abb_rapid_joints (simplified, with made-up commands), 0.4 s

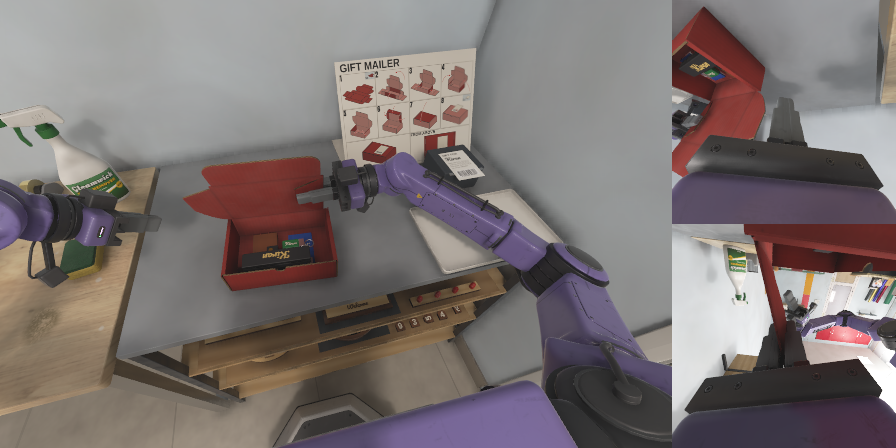R joints 54 46 123 96 -21 -58 -77, 528 -32 154, 2 100 -8, -96 -1 -29, 10. L joints 138 80 48 120 -59 -61 9, 516 260 149, 47 -44 -76, 67 74 -1, 0. Torso joints 678. Base. Head -12 51. Camera 124 -16 548, 61 -13 -78, -21 -98 0
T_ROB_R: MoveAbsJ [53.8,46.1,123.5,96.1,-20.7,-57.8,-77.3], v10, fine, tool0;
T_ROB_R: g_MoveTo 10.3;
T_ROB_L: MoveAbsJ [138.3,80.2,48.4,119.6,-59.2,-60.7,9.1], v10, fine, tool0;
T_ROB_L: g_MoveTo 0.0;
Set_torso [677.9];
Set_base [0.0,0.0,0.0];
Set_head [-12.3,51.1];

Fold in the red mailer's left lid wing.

T_ROB_R: MoveAbsJ [53.8,46.2,123.5,96.2,-21.1,-57.5,-77.5], v10, fine, tool0;
T_ROB_R: g_MoveTo 6.0;
T_ROB_L: MoveAbsJ [134.7,66.9,50.0,112.0,-55.4,-53.9,7.7], v150, fine, tool0;
Set_head [-12.1,51.1];
